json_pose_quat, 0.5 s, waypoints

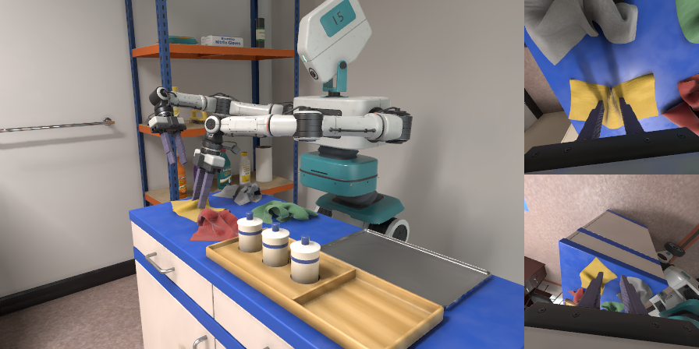R 529 -328 125, 1 50 -87, -97 -21 -13, 40. L 556 -135 20, 27 -8 -96, 6 100 -7, 36. Base. Camera 1114 934 404, -59 -77 -24, -79 61 -1
{"right": {"position": [0.529, -0.328, 0.125], "rotation": [0.206, -0.762, 0.594, 0.154], "gripper": 0.040}, "left": {"position": [0.556, -0.135, 0.020], "rotation": [0.135, 0.023, 0.990, -0.036], "gripper": 0.036}, "base": [0.000, 0.000, 0.000]}

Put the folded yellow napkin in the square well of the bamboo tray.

{"left": {"position": [0.573, -0.135, 0.016], "rotation": [0.138, 0.022, 0.989, -0.039], "gripper": 0.039}}
